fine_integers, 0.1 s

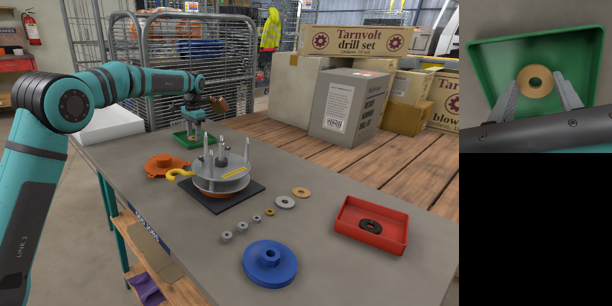R 857 355 24, 0 0 -100, 2 100 0, 51. Base. Camera 260 -521 454, 61 66 -43, 74 -67 2
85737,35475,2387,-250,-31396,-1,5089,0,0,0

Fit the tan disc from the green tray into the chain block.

85265,34422,5842,-251,-31422,-18,4532,-6,1,-1
